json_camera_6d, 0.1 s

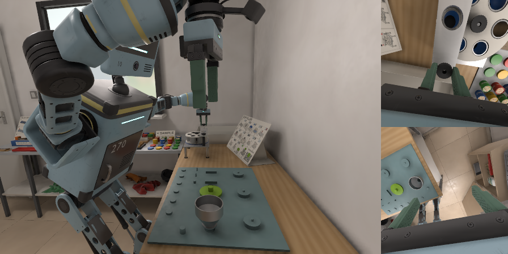R 32 -55 360, 5 98 21, -29 21 -93, 110. L 108 -26 1543, 5 98 21, -99 1 15, 31. Base. Camera 517, -4 -98 -21
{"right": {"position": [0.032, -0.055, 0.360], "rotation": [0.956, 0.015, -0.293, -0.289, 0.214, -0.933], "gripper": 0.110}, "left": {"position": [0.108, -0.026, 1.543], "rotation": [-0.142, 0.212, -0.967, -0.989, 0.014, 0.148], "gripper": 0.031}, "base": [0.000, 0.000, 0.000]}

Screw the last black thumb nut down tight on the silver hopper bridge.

{"right": {"position": [0.032, -0.055, 0.360], "rotation": [0.956, 0.015, -0.293, -0.289, 0.213, -0.933], "gripper": 0.110}, "left": {"position": [0.110, -0.021, 1.559], "rotation": [-0.064, 0.210, -0.976, -0.997, 0.031, 0.072], "gripper": 0.020}, "base": [0.000, 0.000, 0.000]}
